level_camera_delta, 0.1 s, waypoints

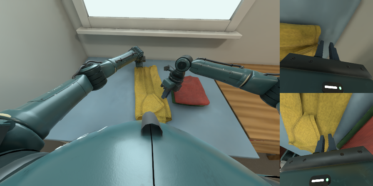R 145 440 321, -22 97 -14, 81 26 53, 13. L 3 439 644, 9 76 65, -8 -64 76, 19. Base. Head 5 52. Camera 474, 0 79 62, 100 0 0

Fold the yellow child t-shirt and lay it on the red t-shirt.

R502497500502501497500 L500497501502503502500 B500500500
